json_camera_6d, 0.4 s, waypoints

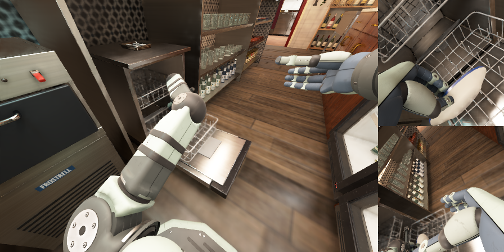R 203 -119 260, -64 -36 68, 74 -4 67, 81, tips 13 -10 103, 18 89 104, 3 90 105, -11 90 102. L -64 -79 755, 27 70 66, 76 26 -59, 0, tips 13 -31 103, 19 -40 104, 5 -40 104, -9 -37 47. Camera 882, 0 -74 -67
{"right": {"position": [0.203, -0.119, 0.260], "rotation": [0.218, -0.931, -0.291, 0.741, -0.036, 0.671], "gripper": 0.081, "thumb": [0.013, -0.010, 0.103], "index": [0.018, 0.089, 0.104], "middle": [0.003, 0.090, 0.105], "ring": [-0.011, 0.090, 0.102]}, "left": {"position": [-0.064, -0.079, 0.755], "rotation": [0.586, -0.667, 0.460, 0.763, 0.264, -0.590], "gripper": 0.000, "thumb": [0.013, -0.031, 0.103], "index": [0.019, -0.040, 0.104], "middle": [0.005, -0.040, 0.104], "ring": [-0.009, -0.037, 0.047]}}

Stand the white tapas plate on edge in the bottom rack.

{"right": {"position": [0.204, -0.119, 0.260], "rotation": [0.219, -0.931, -0.292, 0.741, -0.037, 0.670], "gripper": 0.081, "thumb": [0.013, -0.010, 0.103], "index": [0.018, 0.089, 0.104], "middle": [0.003, 0.090, 0.105], "ring": [-0.011, 0.090, 0.102]}, "left": {"position": [-0.050, -0.070, 0.795], "rotation": [0.640, -0.636, 0.432, 0.719, 0.297, -0.628], "gripper": 0.000, "thumb": [0.015, -0.053, 0.092], "index": [0.015, -0.024, 0.094], "middle": [0.004, -0.028, 0.095], "ring": [-0.009, -0.036, 0.047]}}
